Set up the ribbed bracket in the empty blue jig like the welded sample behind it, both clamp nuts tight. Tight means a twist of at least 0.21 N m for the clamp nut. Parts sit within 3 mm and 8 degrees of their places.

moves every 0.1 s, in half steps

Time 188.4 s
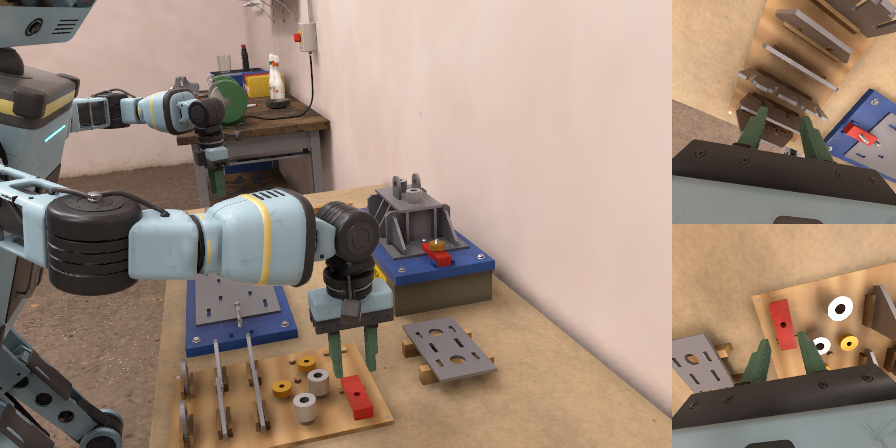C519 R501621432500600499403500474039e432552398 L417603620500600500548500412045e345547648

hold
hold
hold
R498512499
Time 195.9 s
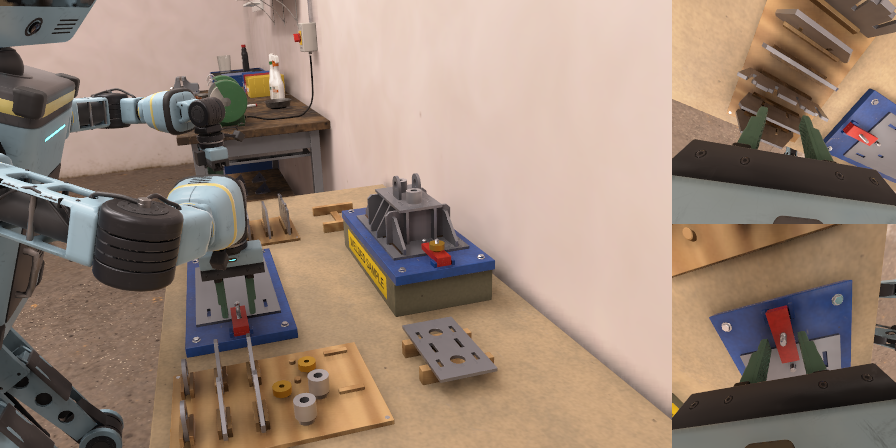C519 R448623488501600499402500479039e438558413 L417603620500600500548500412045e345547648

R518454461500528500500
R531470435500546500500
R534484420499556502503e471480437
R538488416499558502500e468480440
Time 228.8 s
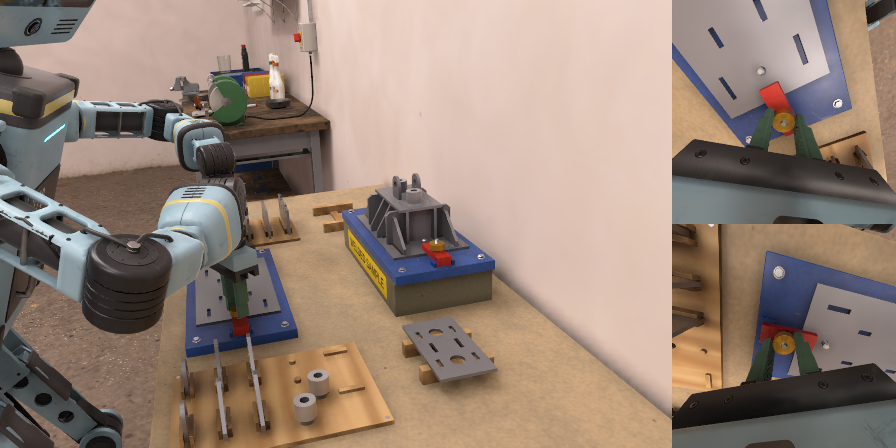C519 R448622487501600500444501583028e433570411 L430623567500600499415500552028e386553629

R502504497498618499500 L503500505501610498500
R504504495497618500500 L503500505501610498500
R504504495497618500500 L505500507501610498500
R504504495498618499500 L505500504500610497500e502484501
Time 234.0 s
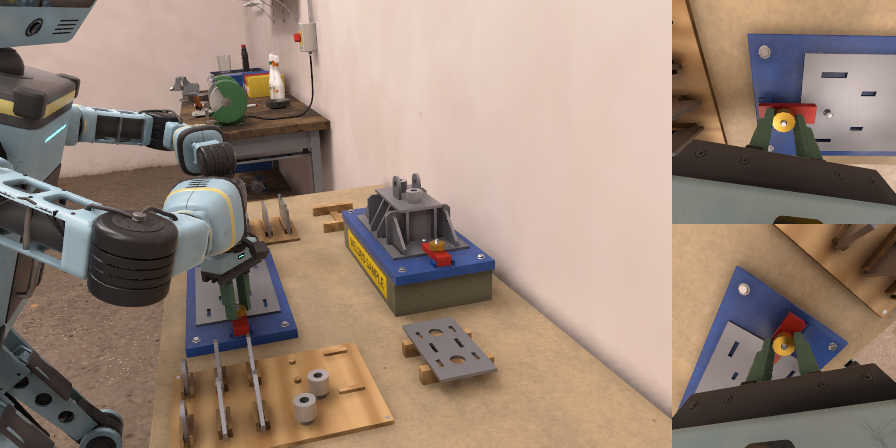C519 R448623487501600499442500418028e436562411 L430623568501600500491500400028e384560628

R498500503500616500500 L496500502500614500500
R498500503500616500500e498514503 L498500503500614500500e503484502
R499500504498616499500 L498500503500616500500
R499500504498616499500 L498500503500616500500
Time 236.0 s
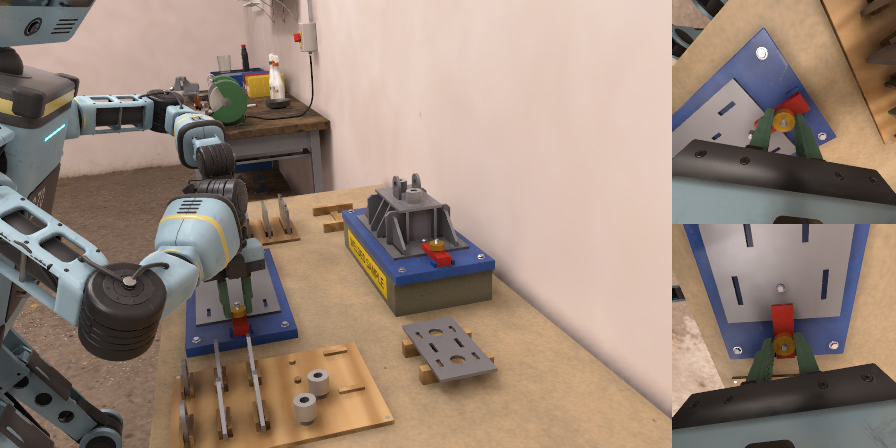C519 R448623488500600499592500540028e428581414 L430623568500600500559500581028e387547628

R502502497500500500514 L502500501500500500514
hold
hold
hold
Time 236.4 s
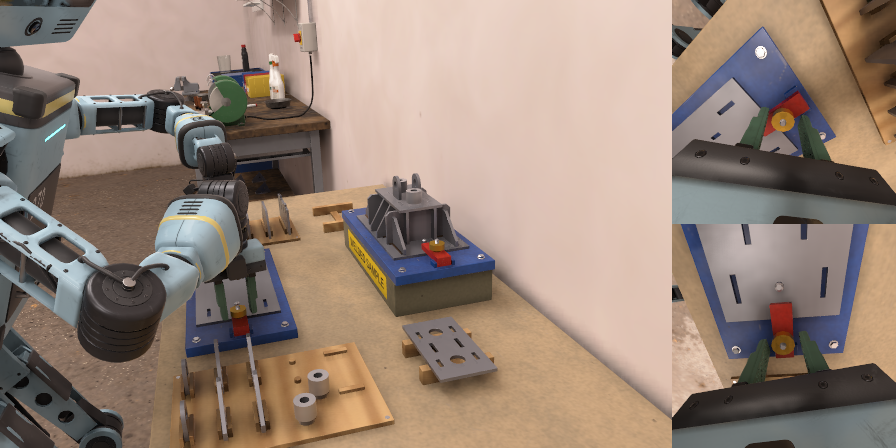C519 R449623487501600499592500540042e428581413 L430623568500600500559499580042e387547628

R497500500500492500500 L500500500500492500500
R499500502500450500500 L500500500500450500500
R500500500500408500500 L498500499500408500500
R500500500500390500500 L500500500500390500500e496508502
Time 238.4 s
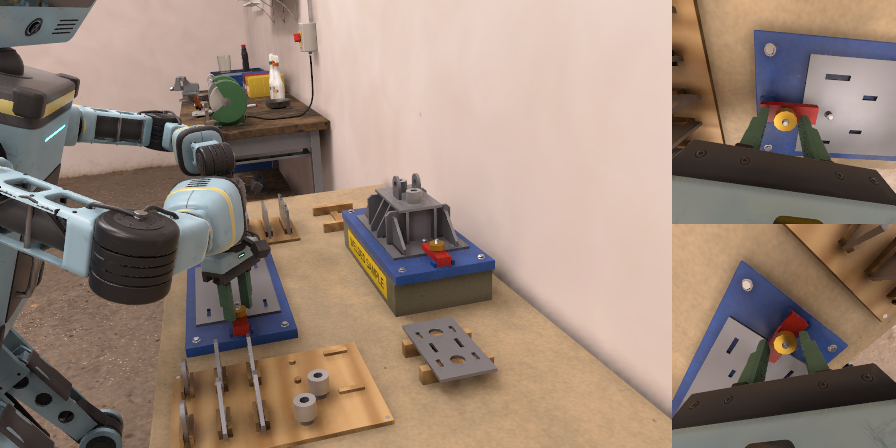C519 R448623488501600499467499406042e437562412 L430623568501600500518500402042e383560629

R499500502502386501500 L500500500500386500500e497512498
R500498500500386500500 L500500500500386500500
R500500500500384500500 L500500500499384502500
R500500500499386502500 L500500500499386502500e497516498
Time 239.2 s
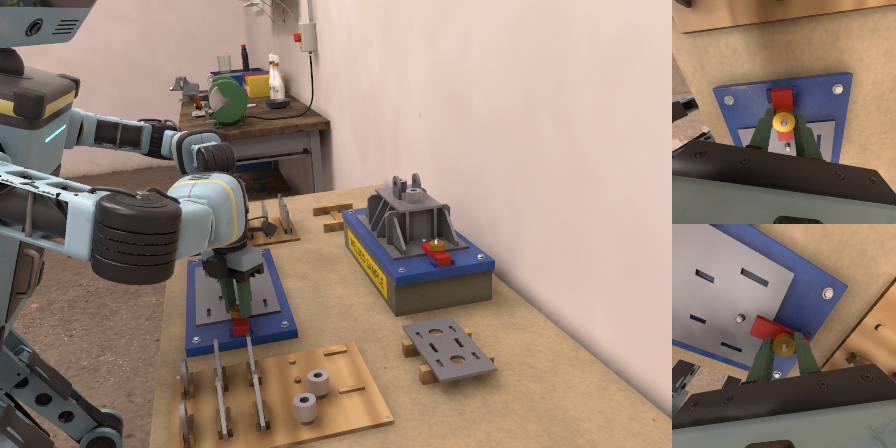C519 R449623487501600499581499441028e438556412 L430623568500600500599500489028e382566628

R498498503500508500500 L500500500500508500500
R498498503500548500500 L500500500500548500500
R498500503500592500500 L499500502500592500500e505482504
R498500503500612500500 L499500502500612500500
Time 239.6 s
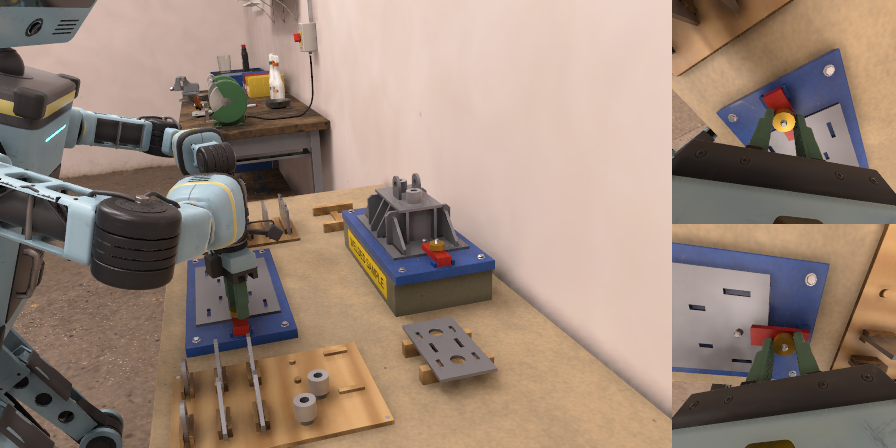C519 R449623487501600499546499411028e438557412 L430623568500600500584500445028e382564628

R496500505500616500500 L499500502501614498500
R496500505500618500500e497512500 L499500502501614498500e505482504
R496500505501618498500 L497500500500614500500
R496500505501618498500 L497500500500614500500
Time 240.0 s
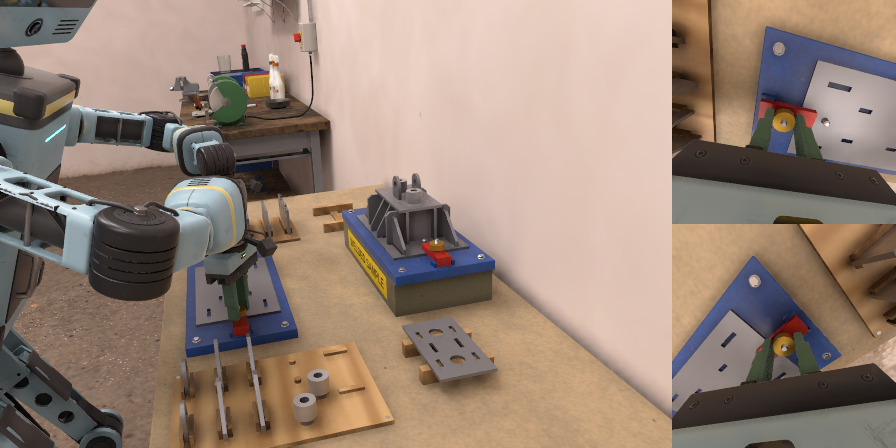C519 R449623487501600499461499408028e437560411 L430623568501600500512500401028e383561628

R496500505500616500500 L498500503500614500500e503482502
R498500506500616500500 L498500503500614500500
R498500506501618498500 L498500503500616500500
R498500506501616498500 L498500503500614500500e504484501
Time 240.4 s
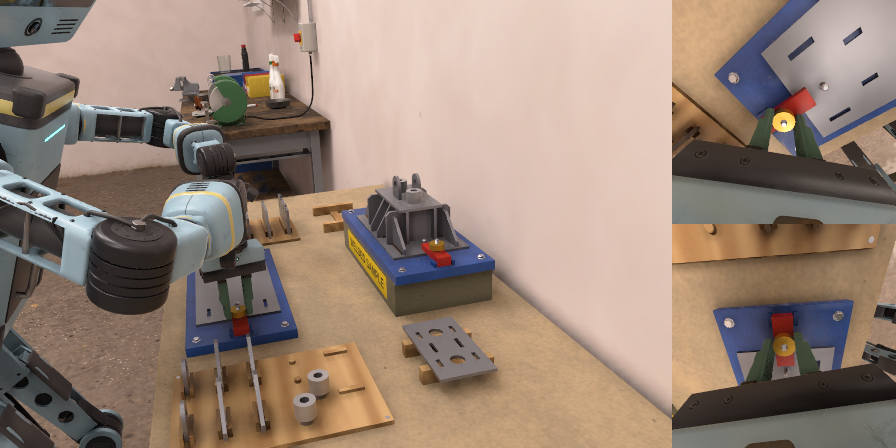C519 R448623487500600498405500470028e436564411 L430623567501600500432500427028e384558629

R498500506501616498500 L498500503500614500500
R499500507501618498500 L498500503500616500500
R499500507501618498500 L499500504500614500500e504484501
R501500506500618497500 L499500504500614500500
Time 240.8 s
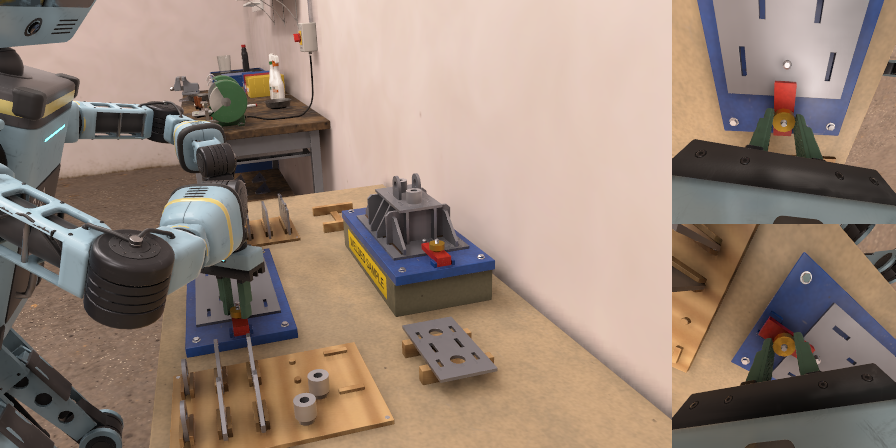C519 R448623487500600499416500554028e434569411 L430623567500600500400500505028e385554629

R501500506500616497500 L499500504501614498500
R501500506500616497500e493516505 L499500504501614498500e502484501
R502500504500618497500 L499500504500614500500
R502500504498618499500 L499500504500616500500
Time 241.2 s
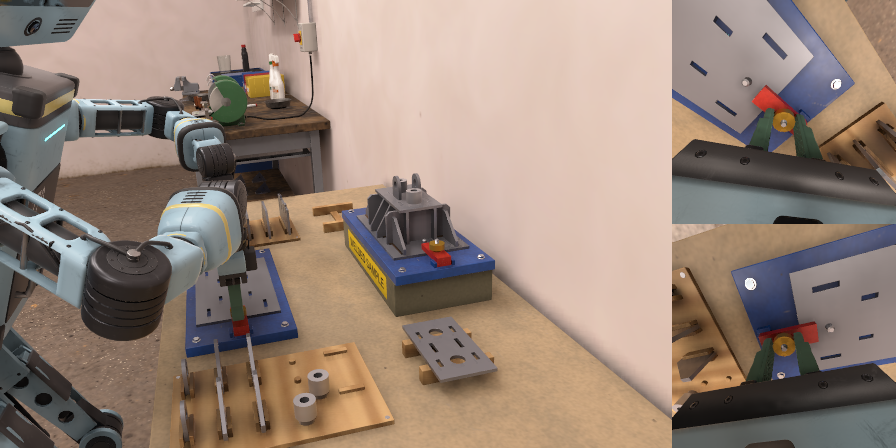C519 R448623487500600499487501599028e432573411 L430623568500600500440500580028e386551628

R503500502498618499500 L502500504500616500500e503484502
R503500502498616499500 L502500504498614499500
R503500502498618499500 L500500503498614499500
R503502500497618498500 L500500503498614499500
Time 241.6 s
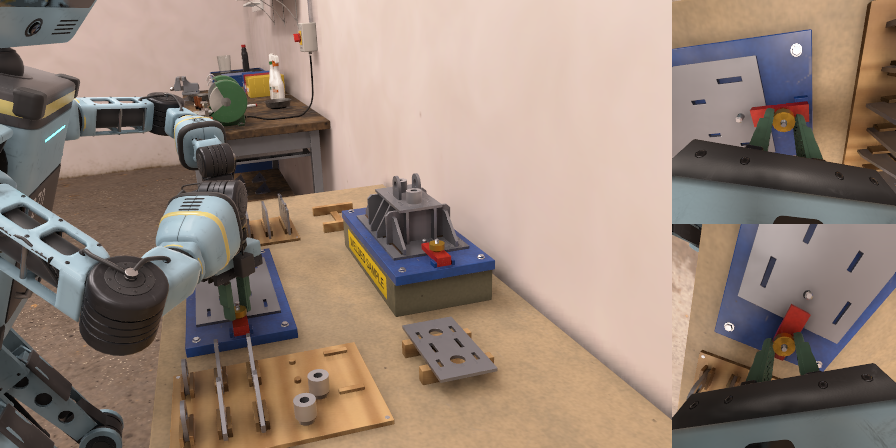C519 R448623488500600500567500574028e430578413 L430623568500600500522499597028e387549628

R503502500498610499500 L500500503500606500500e503486500
R501502498498570499500 L500500503500566500500
L502500501500524500500
hold
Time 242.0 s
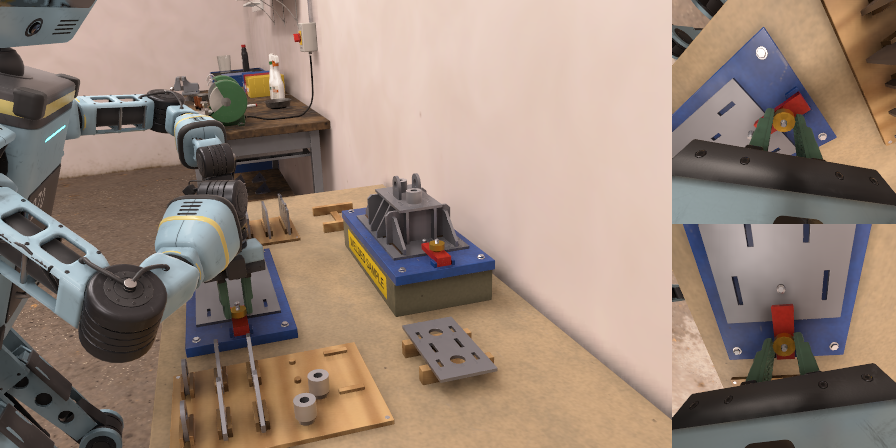C519 R448623488501600499591500541028e428582414 L430623568500600500559499580028e388547628

hold
R501502498500502500514 L502500501500498500514
hold
hold
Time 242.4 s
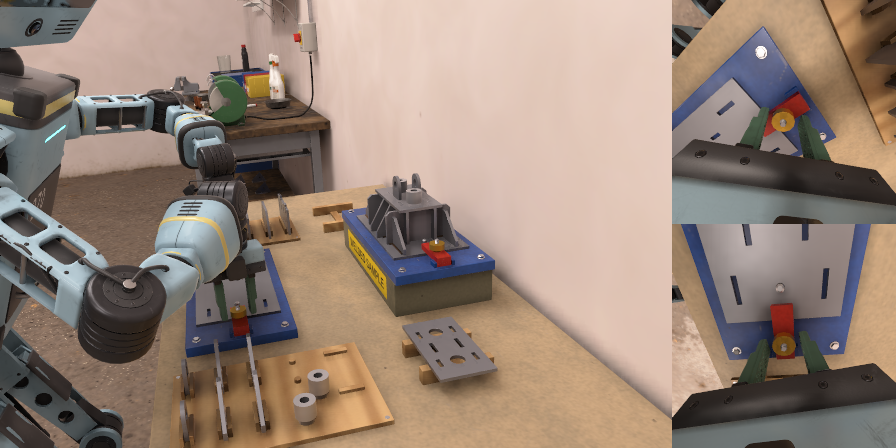C519 R448624488500600499592500540042e428582414 L430623568500600501559499581042e388547628

hold
R499498502500492500500 L500500500500492500500
R499498502500450500500 L498500499500452500500
R500500500500408500500 L500500500500408500500
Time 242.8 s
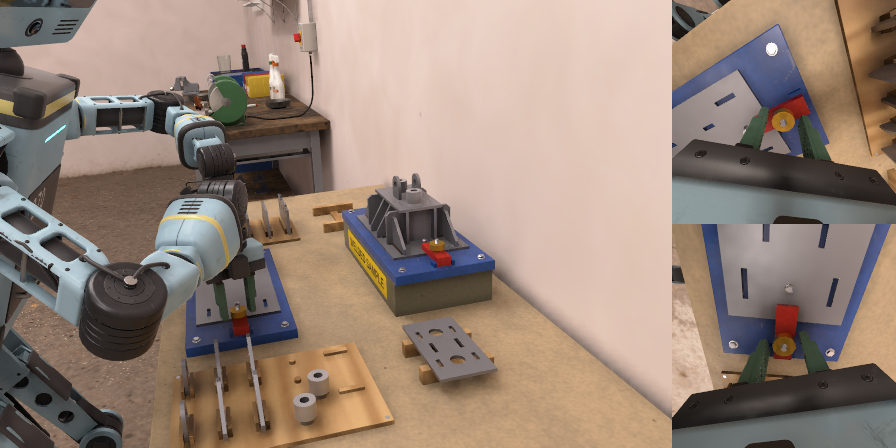C519 R448623488501600499578500562042e429581414 L430623568500600500537499593042e387548628

R501500498500390500500e515468494 L500500500500390500500e496508502
R500500500500386500500 L500500500500386500500
R502500501500386500500 L500500500500386500500
R499500502499386502500 L499500502500386500500e496510502
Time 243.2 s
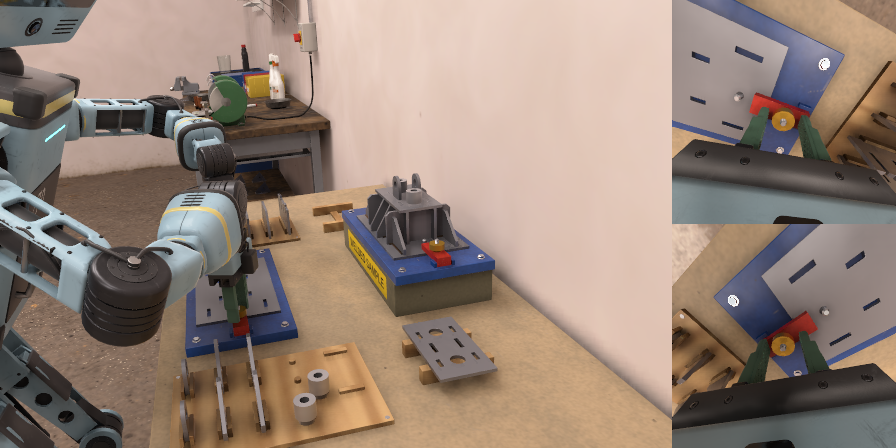C519 R448624488501600499504501600042e431575412 L430623568500600500453500588042e386551629

R500498500499386502500 L500500500500386500500
R500500500502386501500 L500500500500386500500
R500500500502386501500 L500500500500386500500
R500498500500386500500 L500500500500386500500e497510500
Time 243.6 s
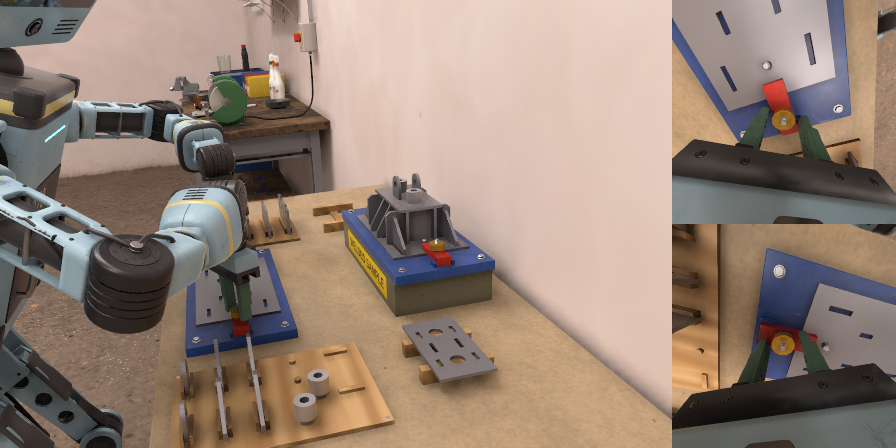C519 R448624488501600499426501567042e433570412 L430623568501600500402501521042e385554629

R499500502500386500500 L500500500500386500500
R500500500502386501500 L500500500500386500500
R500500500500384503500e508474499 L500502500499386502500e496512499
R502498501500384500500 L500500500500384500500
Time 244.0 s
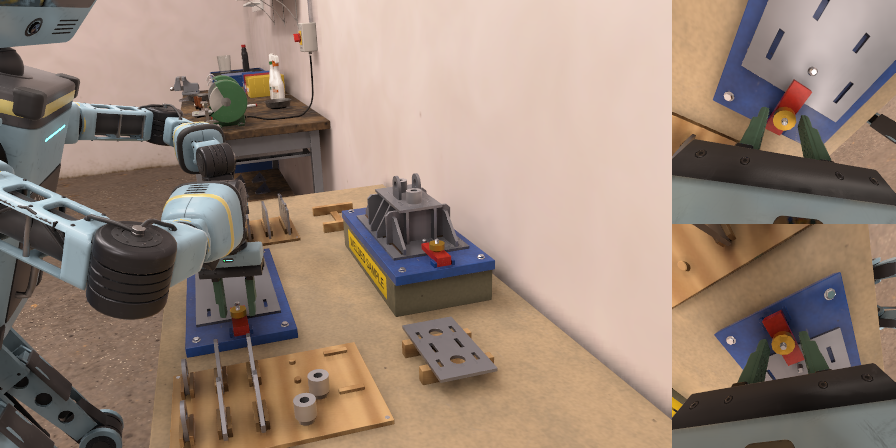C519 R448623488501600499401500486042e435566411 L430623568501600500421501438042e384556629

R500498503500386500500 L500500500500384500500
R498502499499386502500 L498500499500386500500e498514499
R500500500502386501500 L500500500499386502500
R500500500502386501500 L501500498500386500500
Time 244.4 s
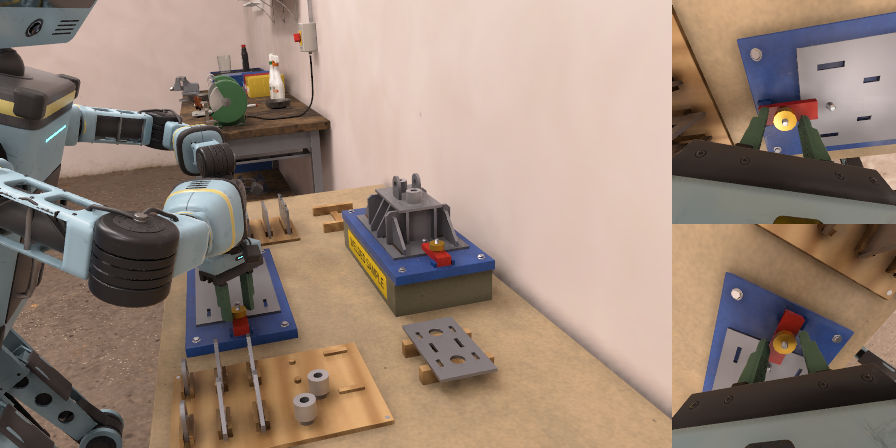C519 R448624488500600499438500421042e437562411 L430623568500600500486500401042e384559629

R500498500500386500500 L500500500500386500500e496512499
R500500500500386500500 L500500500500386500500
R502500501500386500500e508478503 L502500501500386500500
R500500500500386500500 L500502500499386502500
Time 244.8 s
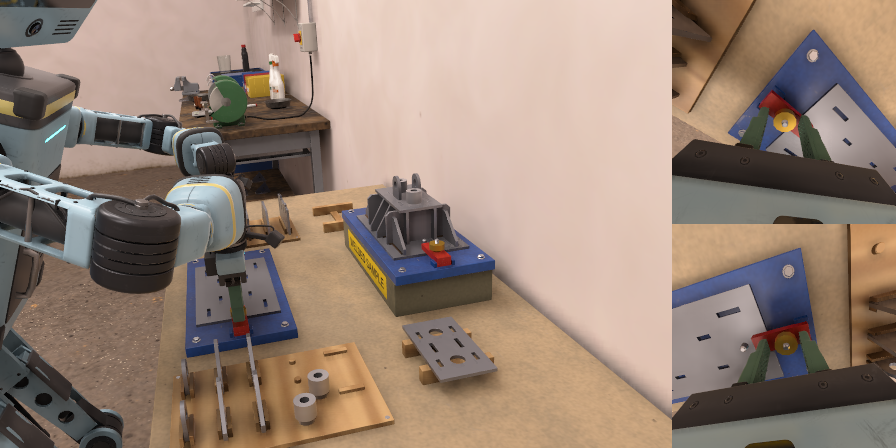C519 R448624488501600499531499405042e438558412 L430623568500600500574500433042e383563628

R500498500499386502500 L500500500500386500500e494514498
R500500500499394502460 L500500500500394500460
R500500500500434500460 L500500500500434500460
R500502500500476500460 L498502499500476500460
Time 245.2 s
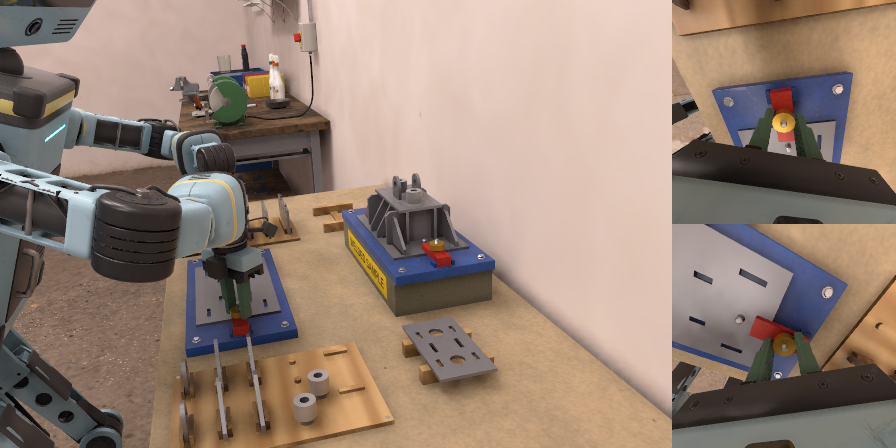C519 R449624487501600498579498439029e438555412 L430623568500600500599500488029e382566628

R498498503502496501471 L498500499500496500471
R498498503500508500500 L498500499500510500500
R498500503500550500500 L498500499500550500500
R498500503501594498500 L498500499500592500500e505482504
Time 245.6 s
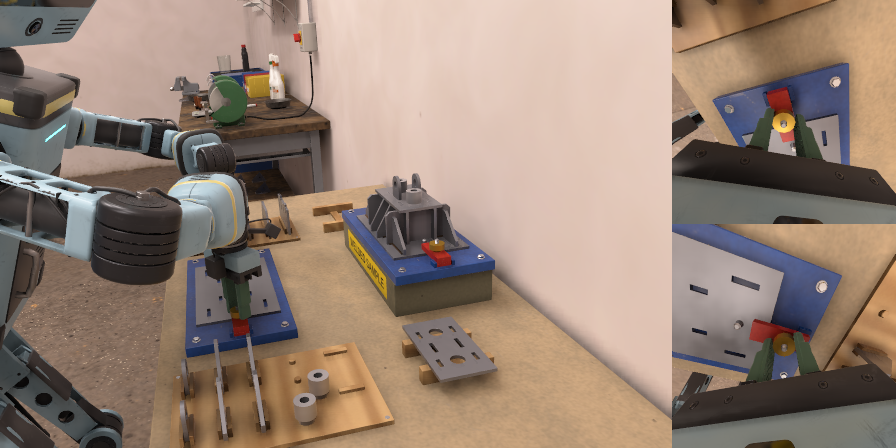C519 R449624487501600498571498429028e438556412 L430623568500600501597500474028e382566628

R498500503501612498500 L498500499500612500500
R496500505500616500500 L498500499500616500500
R496500505500618500500 L497500500500616500500e505482504
R496500505501616498500 L497500500500616500500
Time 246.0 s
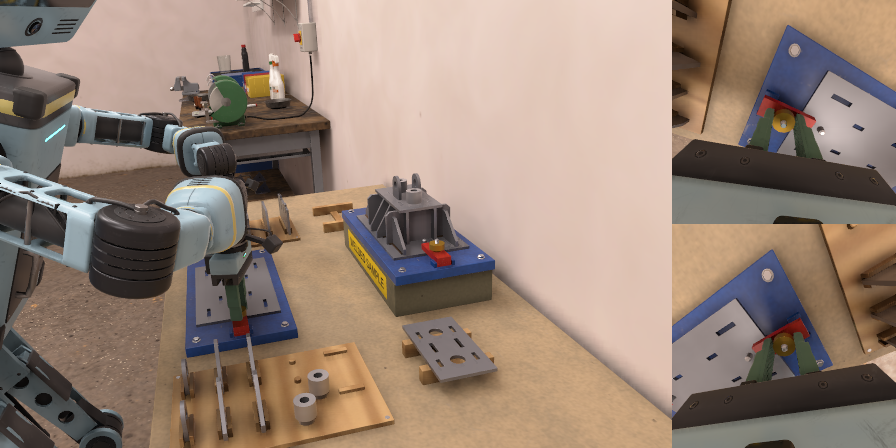C519 R449624487501600498482499402028e437560411 L430623568501600501534500406028e383562628

R496500505501616498500 L497500500500618500500
R496500505500616500500e497514500 L496500502500616500500e503482502
R498500506501618498500 L496500502500616500500
R498500506501618498500 L496500502500618500500
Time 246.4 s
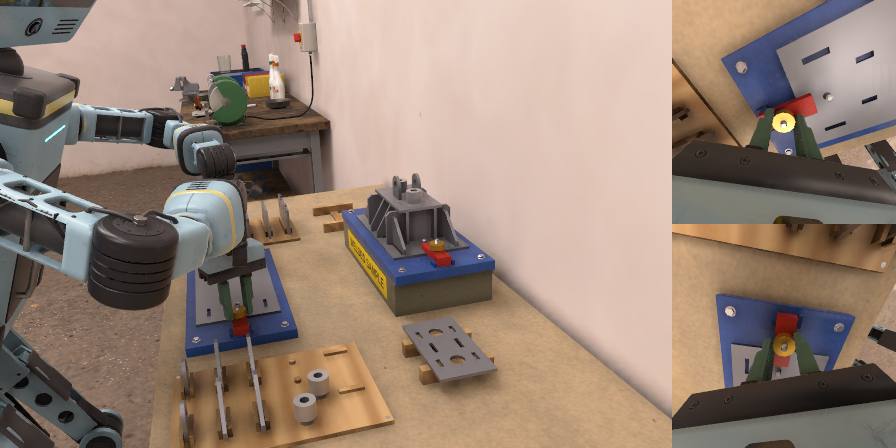C519 R448624487500600498413499450028e436563411 L430624567501600500450501413028e384558628

R498500506501616498500 L496500505500616500500e503482502
R498500506501618498500 L496500505500616500500
R499500507501618498500 L496500505500616500500
R499500507501618498500 L498500506502616501500
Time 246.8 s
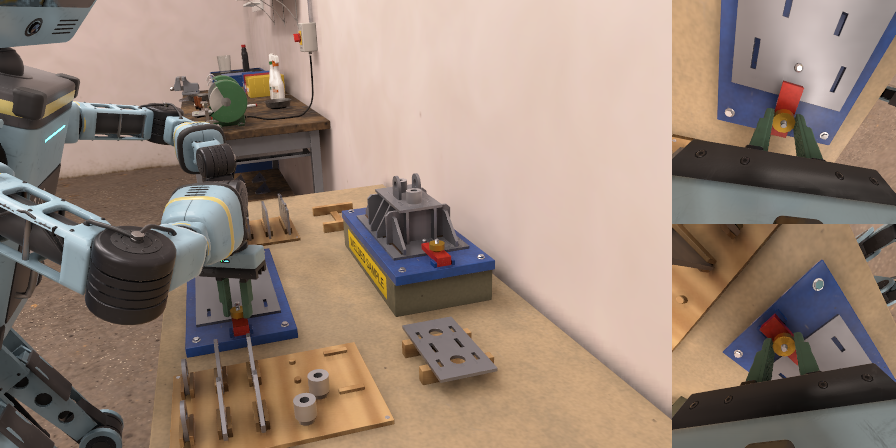C519 R448624487499600499406500534028e435567411 L430624567501600500401501483028e385555629

R501500506500616497500 L498500506501616498500e504482501
R501500506500616497500 L498500506501616498500
R501500506500616497500e495516503 L499500507501616498500
R502500504500618497500 L501500506501616498500
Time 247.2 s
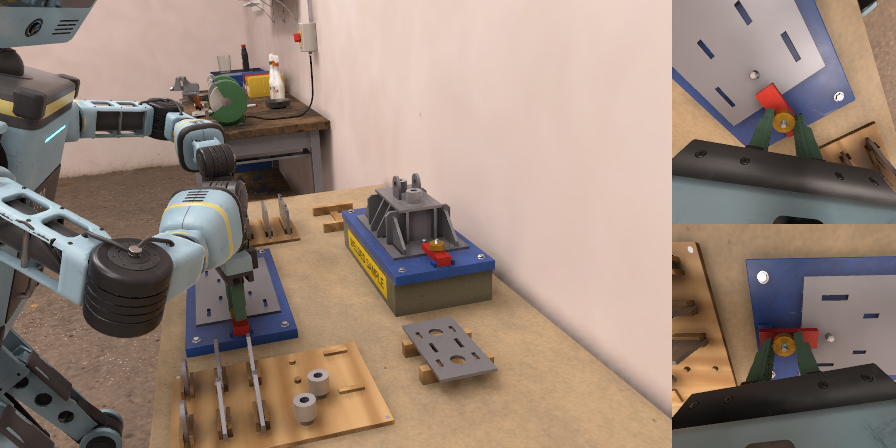C519 R448624487499600499465500594028e433572411 L430624567500600500424500564028e386552629

R502500504498618496500 L501500506501616498500e503484500
R503500502497618498500 L501500506501616498500
R503500502498616499500 L502500504501616498500
R502502501498616499500 L502500504501616498500e503486500
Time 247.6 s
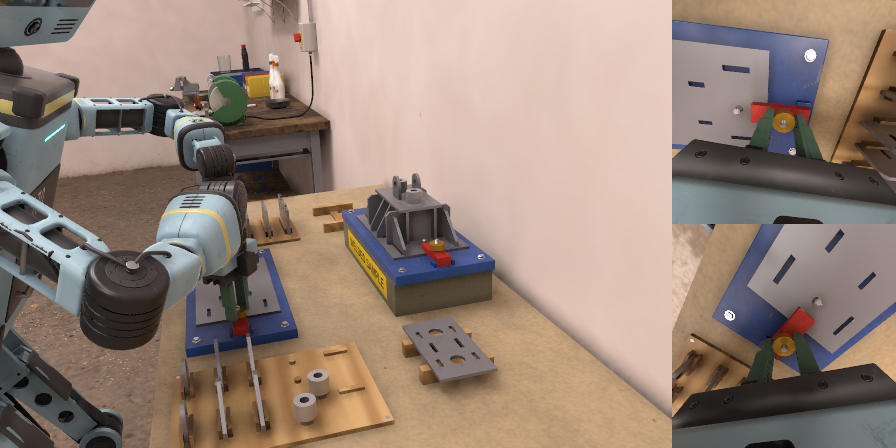C519 R448624488500600499549500587028e431576412 L430624568500600500501500600028e387550628

R502502501498618499500 L502500504500616497500
R503502500498610499500 L503500502498606499500
R501502498498568499500 L502500501500566500500
R501502498498524499500 L502500501
